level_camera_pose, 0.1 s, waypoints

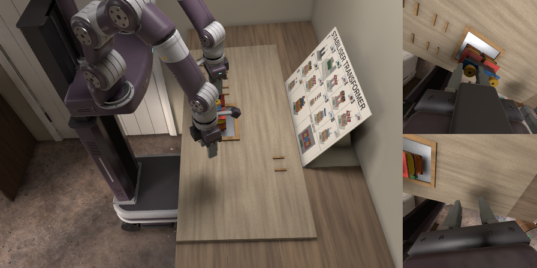R -50 837 608, -1 100 0, 45 1 -90, 40. L -20 838 870, 0 100 0, 34 0 -94, 34. Base. Camera 1007, -7 78 62, 100 9 0
R487709402499600500545501410040 L495709467500600500534500406034 B500500500

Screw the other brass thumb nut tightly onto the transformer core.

L495710468500600500565500424034
